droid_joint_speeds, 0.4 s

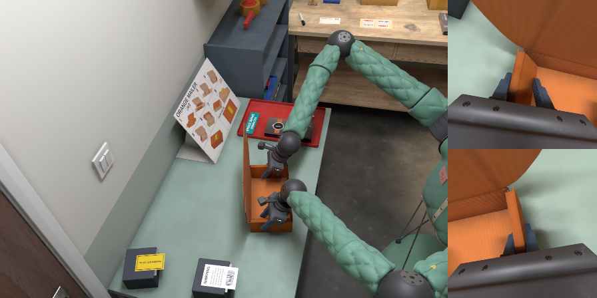R joints 119 40 -123 113 -105 60 -103, 813 -157 22, 49 0 -87, 0 -100 1, 13. L joints 118 34 -119 110 -104 62 -100, 821 94 50, 50 -1 -86, 0 -100 0, 44. Torso joints 450. Base. Camera 817 922 1320, 10 -69 -72, -99 -4 -10

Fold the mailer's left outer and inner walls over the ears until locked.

[0.00, 0.00, 0.00, 0.00, 0.00, 0.00, 0.00, 0.97, -0.03, 0.02, -0.01, 0.01, -0.06, -0.02, 0.01, 0.69, 0.000, 0.000, 0.000, 0.000]
